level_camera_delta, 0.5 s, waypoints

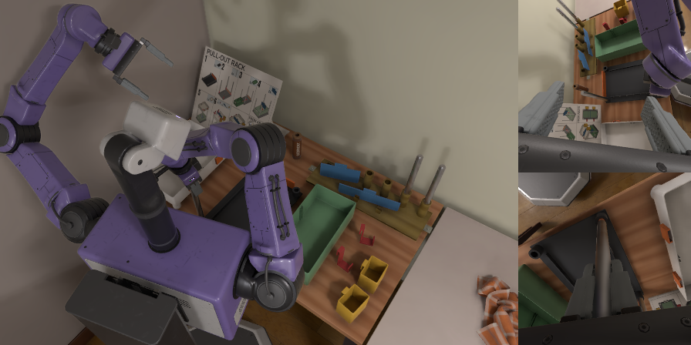R -245 982 747, 13 99 10, -60 0 80, 18. L -293 639 835, 69 71 -13, -65 54 -54, 94. Base. Camera 1186, -4 77 63, 100 5 0

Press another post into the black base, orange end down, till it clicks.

R500527500500500500482 L501500500 B500500500
